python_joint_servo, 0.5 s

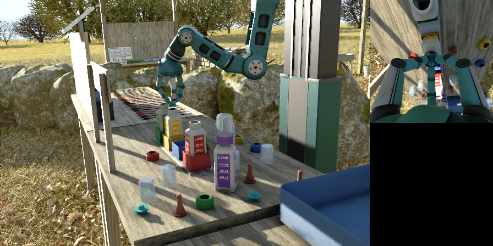R joints 18 2 122 -13 -87 -163, 406 -130 996, 0 0 -100, -78 62 0, 20, tips 0 -17 150, 17 10 151, -16 9 151. Torso joints 812. Base. Camera 813 1099 1250, -33 -91 -26, -93 36 -5
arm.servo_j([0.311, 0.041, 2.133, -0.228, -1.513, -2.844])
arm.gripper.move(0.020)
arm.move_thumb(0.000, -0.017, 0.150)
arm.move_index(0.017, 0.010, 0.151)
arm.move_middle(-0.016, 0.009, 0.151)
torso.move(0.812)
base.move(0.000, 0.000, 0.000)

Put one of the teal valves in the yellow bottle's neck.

arm.servo_j([0.304, 0.022, 2.080, -0.234, -1.443, -2.823])
arm.gripper.move(0.005)
arm.move_thumb(0.000, -0.012, 0.147)
arm.move_index(0.005, 0.003, 0.145)
arm.move_middle(-0.005, 0.002, 0.145)
